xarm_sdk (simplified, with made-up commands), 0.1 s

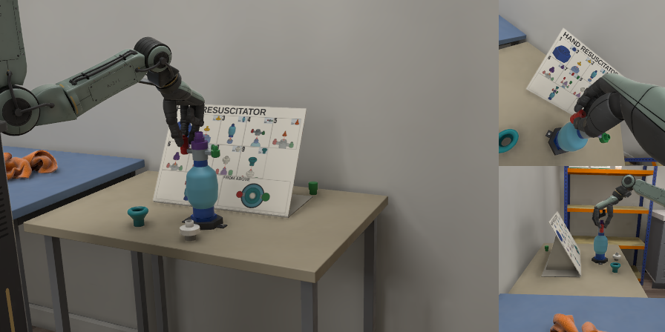R 492 -150 989, 3 0 -100, 100 -7 3, 11, tips 19 39 148, 30 68 150, 7 70 149, -13 51 67. Base. Camera -890 -992 1328, 87 42 -25, 42 -91 -4
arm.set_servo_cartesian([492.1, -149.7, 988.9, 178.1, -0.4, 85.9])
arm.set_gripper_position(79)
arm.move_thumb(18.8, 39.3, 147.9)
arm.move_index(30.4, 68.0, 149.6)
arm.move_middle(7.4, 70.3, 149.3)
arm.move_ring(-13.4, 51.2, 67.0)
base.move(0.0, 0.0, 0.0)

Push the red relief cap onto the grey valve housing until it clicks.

arm.set_servo_cartesian([492.0, -149.7, 978.8, 178.4, -0.4, 85.9])
arm.set_gripper_position(0)
arm.move_thumb(19.5, 53.2, 144.0)
arm.move_index(28.9, 60.7, 147.0)
arm.move_middle(7.2, 63.7, 146.7)
arm.move_ring(-13.4, 51.2, 66.9)
